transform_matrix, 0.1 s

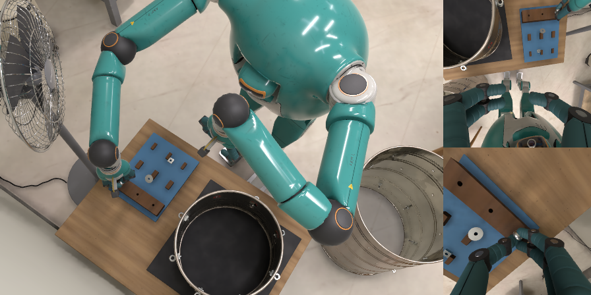R 590 -87 37, 0 0 -100, 87 -49 0, 0, tips 0 -6 145, 12 7 147, -12 4 145. L 357 85 276, -3 -11 -99, 6 -99 11, 33, tips 0 25 129, 12 -24 130, -12 -24 130. Base. Camera 644 344 1253, -27 -24 -93, -74 68 4
right matrix: 0.494 0.869 0.001 0.590 0.869 -0.494 0.001 -0.087 0.001 0.000 -1.000 0.037; gripper: 0.000; thumb: 0.000 -0.006 0.145; index: 0.012 0.007 0.147; middle: -0.012 0.004 0.145
left matrix: 0.998 0.058 -0.026 0.357 0.055 -0.992 -0.113 0.085 -0.033 0.111 -0.993 0.276; gripper: 0.033; thumb: 0.000 0.025 0.129; index: 0.012 -0.024 0.130; middle: -0.012 -0.024 0.130
base: 0.000 0.000 0.000

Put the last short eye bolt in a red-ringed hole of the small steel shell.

right matrix: 0.494 0.869 0.001 0.590 0.869 -0.494 0.001 -0.087 0.001 0.000 -1.000 0.041; thumb: 0.000 0.005 0.140; index: 0.012 -0.005 0.142; middle: -0.012 -0.002 0.143
left matrix: 0.998 0.058 -0.026 0.357 0.055 -0.992 -0.113 0.085 -0.032 0.111 -0.993 0.276; thumb: 0.000 0.025 0.130; middle: -0.012 -0.024 0.131
